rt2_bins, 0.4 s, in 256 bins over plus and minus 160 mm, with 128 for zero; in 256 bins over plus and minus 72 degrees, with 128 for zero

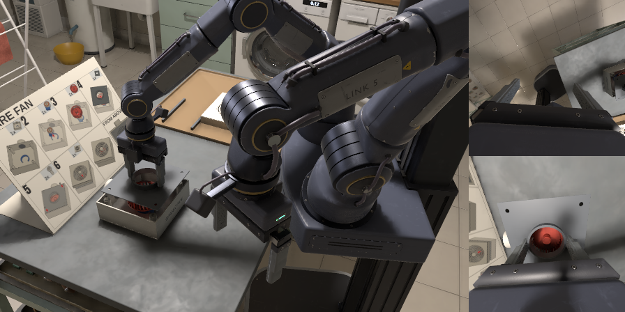R 516 37 97, -1 0 -100, -95 30 1, 75. L 250 424 321, 0 0 -100, 70 -71 0, 110. Base. Camera 249 834 805, 4 -79 -61, -100 -8 4

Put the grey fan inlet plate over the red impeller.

0 131 135 127 128 128 129 104 128 128 128 128 128 128 0 128 128 128
